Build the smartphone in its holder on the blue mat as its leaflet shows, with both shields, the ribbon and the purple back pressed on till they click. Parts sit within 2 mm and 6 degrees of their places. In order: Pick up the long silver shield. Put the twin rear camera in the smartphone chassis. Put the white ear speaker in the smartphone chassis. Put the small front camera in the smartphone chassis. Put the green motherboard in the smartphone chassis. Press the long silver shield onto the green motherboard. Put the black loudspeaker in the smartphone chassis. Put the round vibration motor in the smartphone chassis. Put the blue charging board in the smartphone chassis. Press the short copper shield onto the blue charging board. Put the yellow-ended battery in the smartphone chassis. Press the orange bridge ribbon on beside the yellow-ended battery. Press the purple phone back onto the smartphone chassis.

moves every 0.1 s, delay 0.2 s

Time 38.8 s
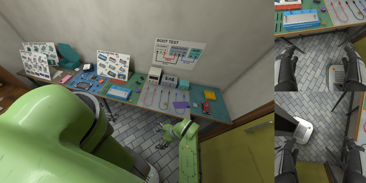C550 R537661295470594515512488599126t518426647i518574647m482574647r482426647e550631214 L446661335536576554586496449126t518574647i518426647m482426647r482574647e484630257

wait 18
Lt500499500i500501500m500501500r500499500
R503499500501496498500t500506500i500494500m500494500r500506500 L498499504t500494500i500506500m500506500r500494500
R507499500502492497500t500512500i500489500m500489500r500511500 L496498510499499501500t500488500i500512500m500512500r500488500
R509499500504488495500i500489500m500489500r500511500 L492496519499498502500t500488500i500512500m500512500r500488500
R511499500505484493500t500509499i500489499m500489499r500511499 L488495527498497502500t500491500i500511500m500511500r500489500
R519497502506480491500t500506500i500489500m500489500r500511500 L484494537497497503500t500494500i500511500m500511500r500489500
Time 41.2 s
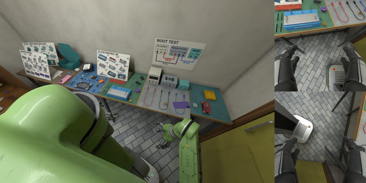C550 R538661295471595515506486599120t518432647i518568647m482568647r482432647e549630214 L445661337536576554586496449120t518568647i518432647m482432647r482568647e482630258

R529496503505478491500t500505500i500489500m500489500r500511500 L481493545497496504500t500495500i500511500m500511500r500489500
R541495504505477490500t500506500i500488500m500488500r500512500 L484492551497495505500t500495500i500511500m500511500r500489500
R549494504505476490500t500507500i500489498m500489498r500511498 L491491552496495505500t500494500i500511498m500511498r500489498
R554494504504476490500t500508500i500489494m500489494r500511494 L510490547497496504500t500492500i500511494m500511494r500489494
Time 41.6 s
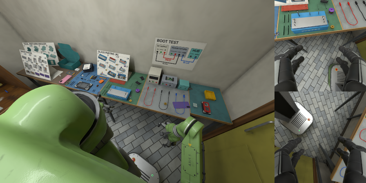C550 R547660296477596516478479595096t518442647i518554647m482554647r482446647e550627215 L439659351530580552588497453095t518557647i518446647m482446647r482554647e470632266

R556493505504477490500t500508500i500488488m500488488r500512488 L529490539498498503500t500492500i500512489m500512489r500488489
R557493504503477490500t500508499i500487486m500487486r500513486 L544491530498499502500t500491498i500513486m500513486r500487486
R557493504503476490500t500509494i500489489m500489489r500511489 L551492524t500491494i500504493m500504493r500496493e503500510
R557493504503476489500t500509491i500489494m500489494r500511494e516495521 L553492521499499501500t500491491i500503494m500503494r500497494e505501510
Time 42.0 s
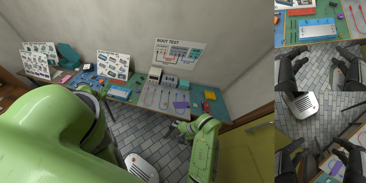C550 R568658297485598515445479581072t518451647i518539641m482539641r482461641e552622220 L441656370524584549590499457072t518549647i518461641m482461641r482539641e463631277

R556493505502476489500t500510488i500490498m500490498r500510498e518496521 L552493520499500501500t500491488i500502497m500502497r500498497e505499513
R556493505501477489500t500511489i500495500m500495500r500505500e520494521 L553493518498500501500t500489492i500503499m500503499r500497499e506497515
R556492505501476489500t500510492i500495500m500495500r500505500e522492519 L554493514t500486498i500514495m500514495r500486495
R556493504501476490500t500508496i500497500m500497500r500503500e524494519 L555495504499502500500t500501500i500501499m500501499r500500499
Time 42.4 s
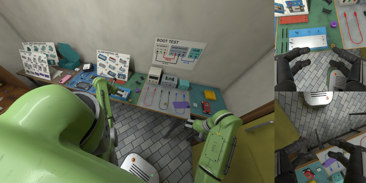C550 R591655300493599515419485557046t518463638i518526631m482526631r482474631e557618228 L462652380521586547591500458053t518537638i518468632m482468632r482532632e464630282

R557493504500476490500t500508499e525494519 L555494495500504500500t500502496
R557492504500477489500t500506500 L554494487500504500500t500504496
R556492504500476489500t500505500 L553495482500504499500t500500497i500496501m500496501r500503501
R553493504499476489500t500500499i500498500m500498500r500502500 L553496480500504499500t500499499
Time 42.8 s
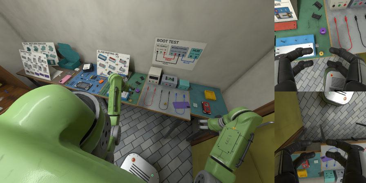C550 R617653302501599514402498522029t518476631i518521630m482521630r482479630e570614238 L487651383522587545590501456043t518531633i518472630m482472630r482529630e468629284

R549493504498476489500t500503498i500492497m500492497r500508497 L553496480500505499500
R541494504498477489500t500501500i500499500m500499500r500501500 L552495481500505499500
R531495503498476490500i500502501m500502501r500499501 L551496480500505499500
R519497502497476490500 L548496474500504499500e509500497
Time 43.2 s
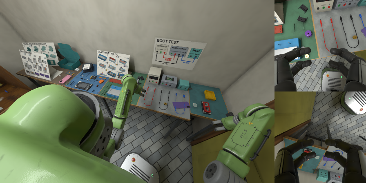C550 R636650304509599514401510492024t518478630i518518630m482518630r482481630e577611243 L506649376524587544587501452045t518531631i518470630m482470630r482531630e470628283

R510497501496476489500 L543496467500504499500e506501492
R504498500496477490500i500501500m500501500r500499500 L531497457e499502484
R503498500496477490500 L520498449e491502477
R503499500495477490500 L512500445
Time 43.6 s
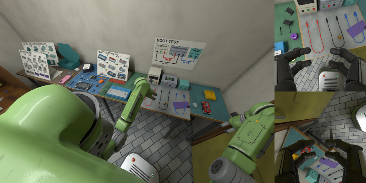C550 R646649305518597514414523455024t518480630i518520631m482520631r482481631e580609244 L528647364527586543584500446045t518530631i518469631m482469631r482530631e472628278

R503499500494477490500 L508500445
R502499500493477491500 L506500449
R500499500493478491500 L505500455
R499500500494481492500 L503500466
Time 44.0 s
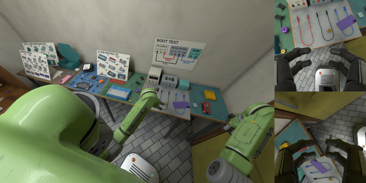C550 R648649305525596514433528431024t518480630i518520631m482520631r482480631e578609244 L533647345527586543584500446045t518530631i518469631m482469631r482530631e467629270

R499500500495485494500 L502500475
R499499499496490496500 L501500485
R499499499498494497500 L500501491
L500500496
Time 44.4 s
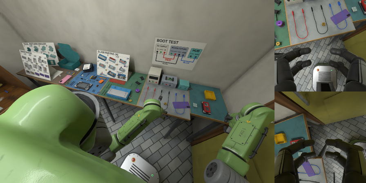C550 R648649306532594514458527413024t518480630i518520631m482520631r482480631e576610244 L535647330527586543584500446045t518530631i518469631m482469631r482530631e461628266

R499499500500499499500
hold
hold
hold
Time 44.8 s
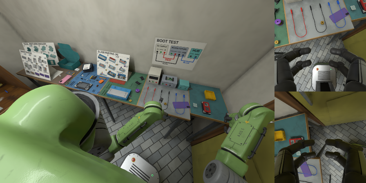C550 R648649306534593514464526410024t518480630i518520631m482520631r482480631e575610243 L536647328527586542584500446045t518530631i518469631m482469631r482530631e460628265

hold
R498499498 L498499498
hold
hold
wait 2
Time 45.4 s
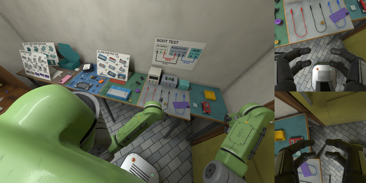C550 R648649305534593514464526410024t518480630i518520631m482520631r482480631e575610243 L536647328527586542584500446045t518530631i518469631m482469631r482530631e459628265

B504500502
B512500506
B521501511
B530501515
B538502518
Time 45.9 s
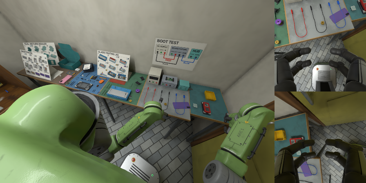C550 R648648306534593514464527410024t518480630i518520631m482520631r482480631e576610244 L536647328528586542584500446045t518530631i518469631m482469631r482530631e460628267

B545502521
B550502524
B554502527
B557503529
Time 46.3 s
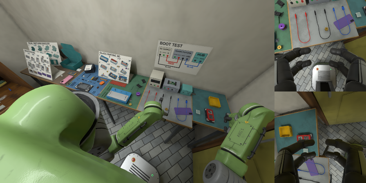C550 R648649306534593514464526410024t518480630i518520631m482520631r482480631e575610244 L536647328528586542584500446045t518530631i518469631m482469631r482530631e460628266

B559503529
B559503529
B558503528
B556503527
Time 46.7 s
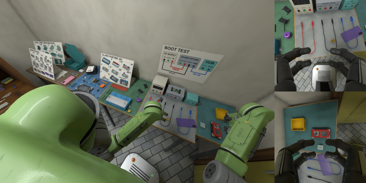C550 R648649306534593514464526410024t518480630i518520631m482520631r482480631e575610243 L536647328527586542584500446045t518530631i518469631m482469631r482530631e459628266

L498499499500500500500 B552502525
R498498498 L498499498 B546502523
B539502520
B532501516
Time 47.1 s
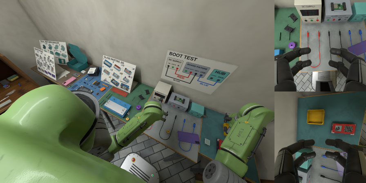C550 R648649305534593513464526410024t518480630i518520631m482520631r482480631e574610242 L535647327527587542584500446045t518530631i518469631m482469631r482530631e459628264

B524500512
B516500508
hold
hold
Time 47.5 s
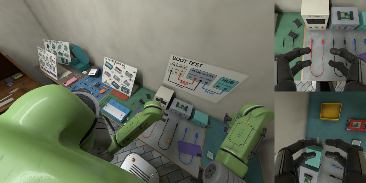C550 R647649304534593513464526410024t518480630i518520631m482520631r482480631e574610241 L535647327527587542584500446045t518530631i518469631m482469631r482530631e459628264

hold
hold
hold
hold
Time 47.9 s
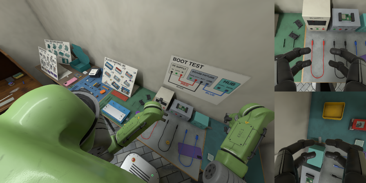C550 R648649305534593514464526410024t518480630i518520631m482520631r482480631e575610242 L535647327527586542584500446045t518530631i518469631m482469631r482530631e459628265

hold
hold
hold
hold
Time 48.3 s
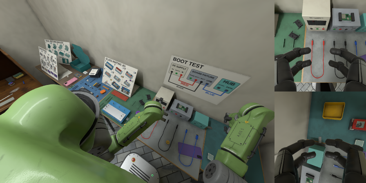C550 R648649305534593513464526410024t518480630i518520631m482520631r482480631e575610243 L536648328527587542584500446045t518530631i518469631m482469631r482530631e460628265

R499501499 L499501499
R499508500e501508501 L499508500e501509501
R499517500e500517501 L500517500e501517500
R499524500e500523500 L500525500e499523500
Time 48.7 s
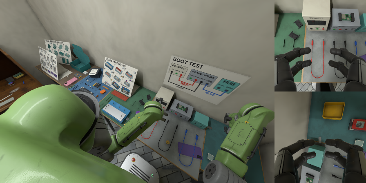C550 R648649305534593514464526410024t518480630i518520631m482520631r482480631e575610243 L536647328527586542584500446045t518530631i518469631m482469631r482530631e460628265

R500526500e500524500 L500526500e499523499
R499525499e500524500 L498525499e499524499
R499523498e500524500 L498523499e500524500
R499520499e500523500 L499521499e501523500
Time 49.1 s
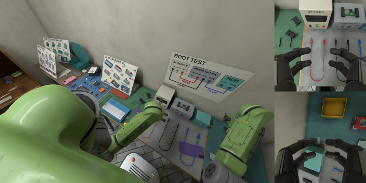C550 R648650305534593513464526410024t518480630i518520631m482520631r482480631e575611243 L536649328527587542584500446045t518530631i518469631m482469631r482530631e459628265

R499516499e501520501 L499516499e502521502
R499508500e501512501 L500508499e503514502
Le503506501
hold
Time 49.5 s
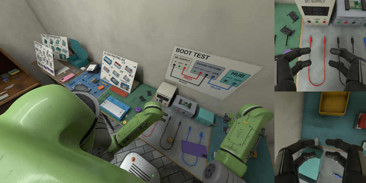C550 R648650305534593514464526410024t518480630i518520631m482520631r482480631e575611243 L536648328527587542584500446045t518530631i518469631m482469631r482530631e459628265

hold
hold
hold
L499500500
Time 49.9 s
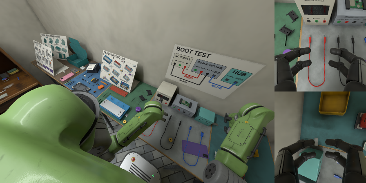C550 R648649305534593514464526410024t518480630i518520631m482520631r482480631e575610243 L536647328527587542584500446045t518530631i518469631m482469631r482530631e460628265

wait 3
R501502502499500501500t500501500i500499500m500499500r500501500
R502507505497500502500
R505514510494501503500
R507520514492501504500
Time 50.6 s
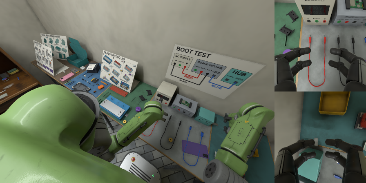C550 R648650306533594513464525410024t518480630i518520631m482520631r482481631e576610244 L536647328527586542584500446045t518530631i518469631m482469631r482530631e460628266

R508524518491501505500
R508526519490501506500
R507522517491501505500
R506517513494500504500
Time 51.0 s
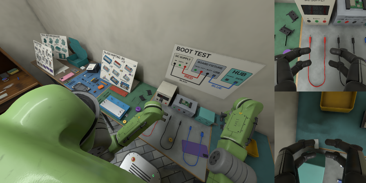C550 R651659312527596501461511408023t518481630i518519631m482519631r482481631e582607252 L536647328527586542584500446045t518530631i518469631m482469631r482530631e460628265

R503511508496500503500
R501506505
hold
hold
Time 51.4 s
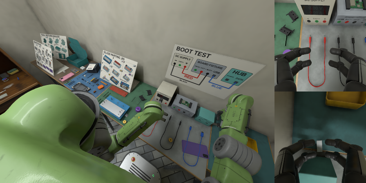C550 R653666316520597491460500408023t518481630i518519631m482519631r482481631e589602263 L535647327527587542584500446045t518530631i518469631m482469631r482530631e459628265

R499500499500500500500
hold
hold
hold
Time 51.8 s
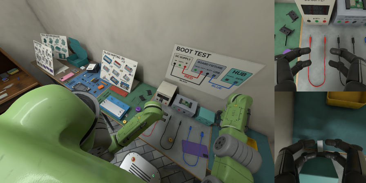C550 R653666317520597491460500408023t518481630i518519631m482519631r482481631e590601264 L536647328527587542584500446045t518530631i518469631m482469631r482530631e460628265

hold
R500504499
R501510499500499500500
R502514499500498500500
R503515499
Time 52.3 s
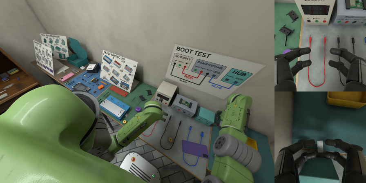C550 R654668317520597491460500408023t518481630i518519631m482519631r482481631e590602264 L536647328527587542584500446045t518530631i518469631m482469631r482530631e460628265

R502513498500499499500
R501510498
R500508498
R501506499
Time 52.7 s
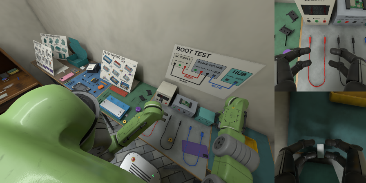C550 R655674317521597491462499407023t518481630i518519631m482519631r482481631e591604264 L536647327527587542584500446045t518530631i518469631m482469631r482530631e460628265

R500504499
hold
hold
Rr500499500
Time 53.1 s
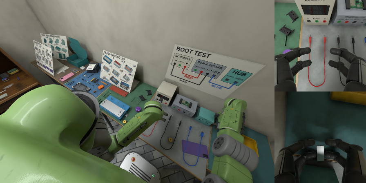C550 R655676317521597491462500407023t518481630i518519631m482519631r482481630e592605264 L536647328527587542584500446045t518530631i518469631m482469631r482530631e460628265

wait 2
R499499499
R499498499t500503500i500497500m500497500r500502500
Rt500505500i500495500m500495500r500505500
Ri500495500
Rt500504500i500495500m500495500r500505500
Rt500503500
Rt500499500i500498499m500497499r500502499
